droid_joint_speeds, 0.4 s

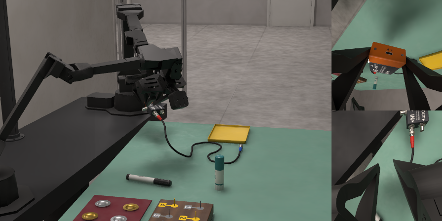R joints 37 35 51 37 104 80, 375 -86 182, -50 35 -79, 59 80 -2, 24. L joints 59 3 105 -6 48 15, 303 97 126, 28 -30 -91, 74 68 0, 50. Camera 970 -1599 628, -33 90 -28, 94 34 -2

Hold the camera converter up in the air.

[0.06, 0.17, -0.26, 0.02, 0.04, 0.10, 0.64, 0.31, 0.68, -1.19, -0.29, 0.81, 0.79, 0.32]
